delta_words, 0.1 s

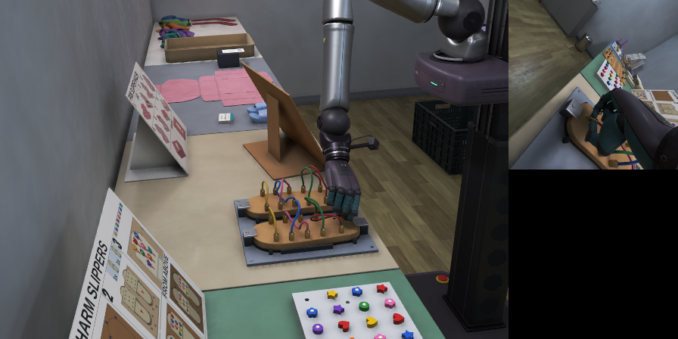R 180 644 1101, -17 97 -16, 24 -12 -96, 0, tips 17 35 106, 19 55 109, 6 45 65, -10 41 57, -21 41 52. Base. Camera 689, -2 42 91, 100 4 0

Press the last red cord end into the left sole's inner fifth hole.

R right 16 up 13 away 5 tipaway 1 cw 1 tipleft 8 open 1t503517491i503484489m500500499r500500500l500500500 B500500500
